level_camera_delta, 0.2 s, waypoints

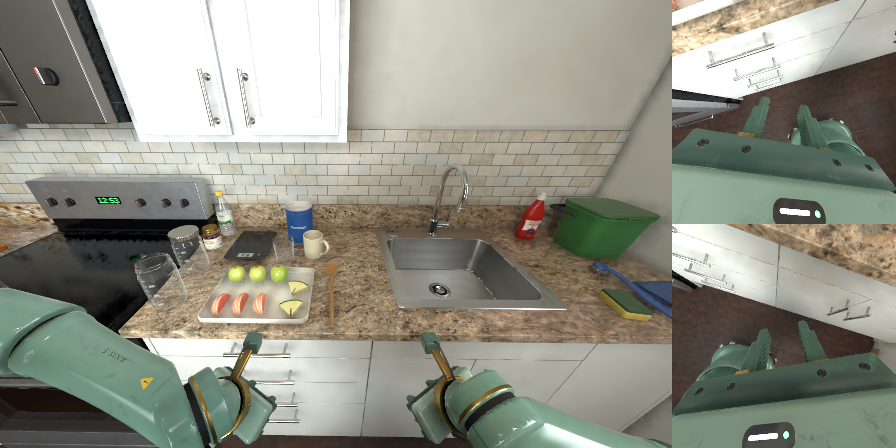R 172 501 232, -6 87 50, 87 -20 45, 40. L -149 502 230, 8 87 49, 87 18 -45, 40. Base. Head 0 28. Camera 716, 0 47 88, 100 0 0

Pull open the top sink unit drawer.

R502500500500500500500 L502500500500500500500 B503516499 E500501
